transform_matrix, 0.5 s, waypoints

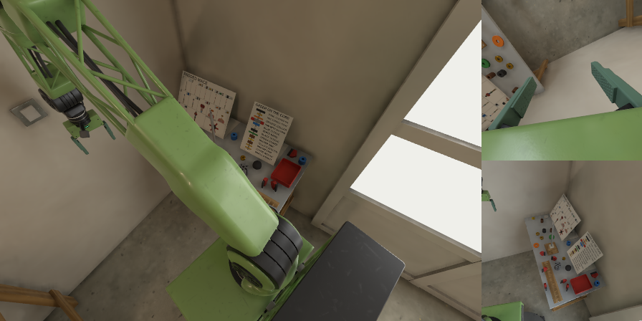R 841 133 368, 0 0 -100, 0 100 0, 104. Base. Camera -7 143 1066, 43 -42 -80, -70 -71 0
matrix: -1.000 0.000 0.000 0.841 0.000 1.000 0.001 0.133 0.000 0.001 -1.000 0.368; gripper: 0.104
base: 0.000 0.000 0.000

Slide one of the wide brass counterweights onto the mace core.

matrix: -1.000 0.000 0.000 0.841 0.000 1.000 0.000 0.134 0.000 0.000 -1.000 0.368
base: 0.001 -0.004 -0.130
